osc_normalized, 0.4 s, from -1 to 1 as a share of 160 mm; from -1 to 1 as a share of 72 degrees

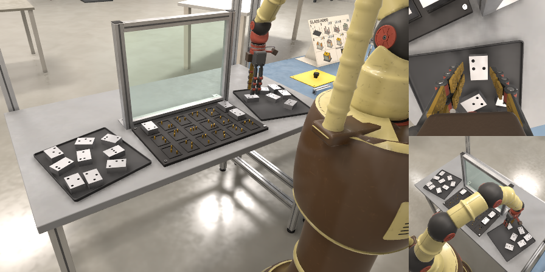R 673 39 70, -1 1 -100, 100 -6 -1, 52. Base. Camera -526 680 648, 80 -28 -54, -31 -95 4

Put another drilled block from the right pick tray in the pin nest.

[0.011, -0.014, -0.019, -0.003, 0.000, 0.002, 0.21, 0.000, 0.000, 0.000]
